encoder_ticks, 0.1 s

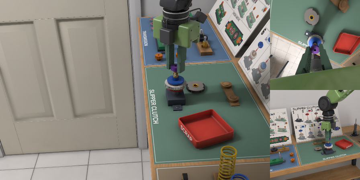R joints -7 44 86 0 50 168, 950 116 95, 0 0 -100, 34 -94 0, 24. Torso joints 568. Camera 512 -548 534, 36 77 -53, 89 -46 -6
1964,2548,3021,2048,2622,3956,24,568

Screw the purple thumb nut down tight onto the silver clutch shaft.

1964,2547,3020,2048,2624,3956,34,569
